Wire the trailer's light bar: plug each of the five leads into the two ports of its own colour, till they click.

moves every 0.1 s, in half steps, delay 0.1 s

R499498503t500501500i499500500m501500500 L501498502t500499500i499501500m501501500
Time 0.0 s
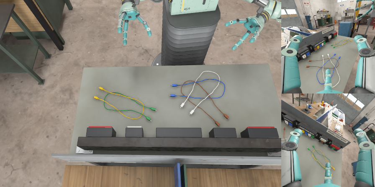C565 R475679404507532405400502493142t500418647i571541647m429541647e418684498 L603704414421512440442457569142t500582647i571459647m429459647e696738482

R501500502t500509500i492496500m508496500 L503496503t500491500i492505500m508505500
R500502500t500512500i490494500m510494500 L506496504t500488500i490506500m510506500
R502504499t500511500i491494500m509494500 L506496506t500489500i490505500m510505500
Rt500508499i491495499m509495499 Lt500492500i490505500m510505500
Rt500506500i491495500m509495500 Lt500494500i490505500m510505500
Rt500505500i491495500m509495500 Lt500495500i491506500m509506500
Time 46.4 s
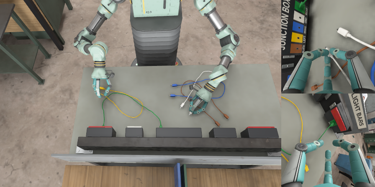C565 R425750366494563423411461475029t500477647i519511647m480511647e389748457 L553783350445559440456540580006t500513646i505497642m488491646e616753449

L466438497498476500500
L448428494496466502500m506509496
L430428492496458502500t500494497
L418436487494454502500t500496498i502499502m503507498
L408450483494452502500
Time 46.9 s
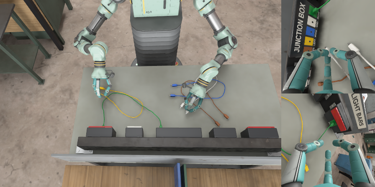C565 R425750366494563423411461475029t500477647i519511647m480511647e389748457 L543771348460558429439541568008t500514646i506496643m488491646e608755444

L403464481494450504500
L399476477494450504500
L399488471494450504500m505507497
L409498461494454502500
L427506456496458502500t500494498i499501499m506507496e365504468
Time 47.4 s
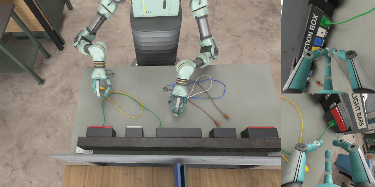C565 R425750366494563423411461475029t500477647i519511647m480511647e389748457 L526767343482555418421542545009t500514646i507496644m487492647e586762437

L449510456496468502500t500493497i498502498m507508495
L471512463498478500500t500492496i496502497m508509494
L487510474t500494497i498501499m506508495
L496504484t500496498i503498501m503506497
Li503498502m504507497
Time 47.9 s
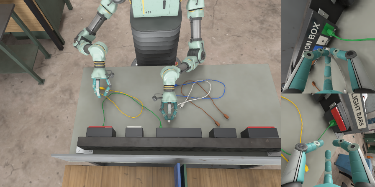C565 R425750366494563423411461475029t500477647i519511647m480511647e389748457 L517770334498553415414543529007t500514646i505497642m488492646e565762432

Lm503506498
hold
L502498502
hold
hold
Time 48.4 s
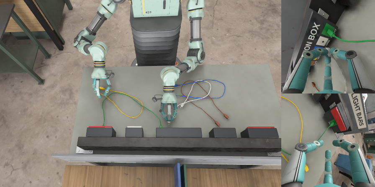C565 R425750366494563423411461475029t500477647i519511647m480511647e389748457 L517770334497553415414542529010t500514646i508495644m487492647e565762432

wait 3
L504496502
hold
hold
L500498490502498500500
L499498478506498500500
L497498468510496500500
L497496466510496500500
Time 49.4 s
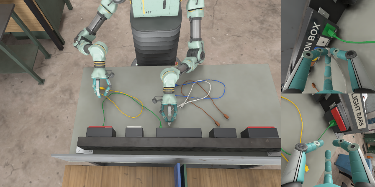C565 R425750366494563423411461475029t500477647i519511647m480511647e389748457 L517770331498556417414542530010t500514646i508495644m487492647e563759430

L499498472
L499496478504498500500
L501498480
L503496480
L502498486490500502500
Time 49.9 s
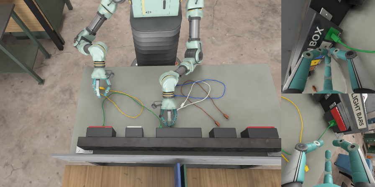C565 R425750366494563423411461475029t500477647i519511647m480511647e389748457 L517770325500558419414541530010t500514646i508495644m487492647e560755426

L502498494482500501500
L502500500482500501500m505505497e516510508
Li499501499m507506496
Lt500494497i498502498m508506495
Lt500493497i496502498m510507495
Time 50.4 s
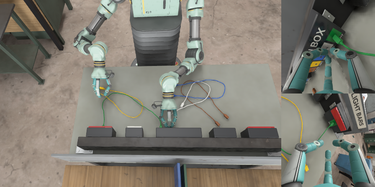C565 R425750366494563423411461475029t500477647i519511647m480511647e389748457 L517771325499552414413543526009t500514646i507496643m486493646e562756427

Lt500492497i496502498m510507495
Lt500492496i496502498m511508494
L504496498496500500500t500486493i491505494m518512489
L504496494492500500500t500481489i486508489m524516482
L504496492488500500500m525517482
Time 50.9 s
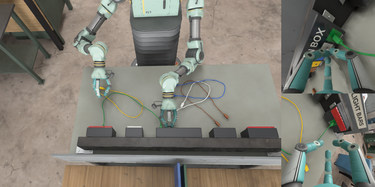C565 R425750366494563423411461475029t500477647i519511647m480511647e389748457 L517770324499550414413543526004t500513645i502499641m488492646e562757428

L502498488486500500500
L504500486486500502500m524517482
L504500486488500502500
L504500486490500502500
hold
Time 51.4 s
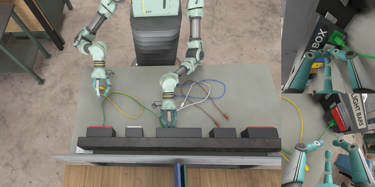C565 R425750366494563423411461475029t500477647i519511647m480511647e389748457 L517770323499543410413545522002t500512645i501499639m489492646e563758429

hold
Li489506492m523518482
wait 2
L504498492t500480488i488507491m525520480
L504500490t500479487i487507490m526520479
L504500488m526520478
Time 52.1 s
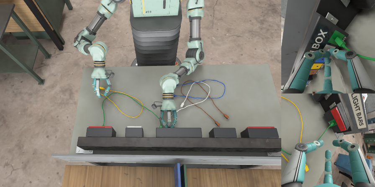C565 R425750366494563423411461475029t500477647i519511647m480511647e389748457 L516770322499542409413545522002t500512645i500499639m488492646e562758428

hold
L504500486
hold
Li486509488m527517479
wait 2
L504500494t500484491i491506494m522515485
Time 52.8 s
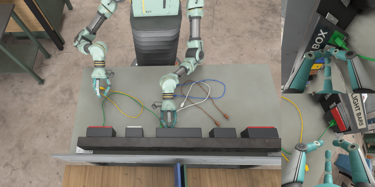C565 R425750366494563423411461475029t500477647i519511647m480511647e389748457 L516770322499542409413545522002t500512645i500499639m489491645e562757428

L504500500t500487494i495504497m518512489
L504500504t500490495i498502499m515511491
L504500506t500491496i499501500m513510493
Lt500492496i500500501m511509493
Lt500493497i501500501m509509494
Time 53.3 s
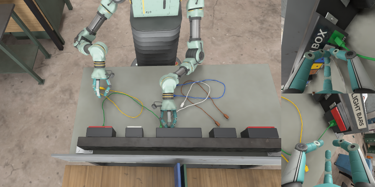C565 R425750366494563423411461475029t500477647i519511647m480511647e389748457 L516770323499542409413545522003t500513645i501499640m489490646e563758429

Lt500494497m508509495
Lm507508495
Lt500496498i503499501m505507496
Lt500497499i504498503m504506498
Lt500498499i502499501m502503499
L502498504t500499500i498501499m501500500
L504498506t500501500i499501499m499499500
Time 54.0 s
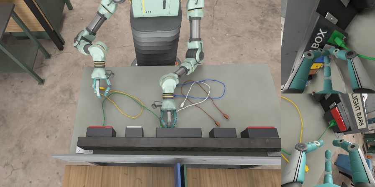C565 R425750366494563423411461475029t500477647i519511647m480511647e389748457 L517770323499542409413545522007t500514646i505497642m488490646e563759429

L504494510t500503500i501499499m498499500
L505484520t500504500i503498500m496499500
L511472534t500507500i509494502m494498500
L531462547502492500500t500506500i512493504m494499500e520514515
L562458558506482502500i511494504e521520521
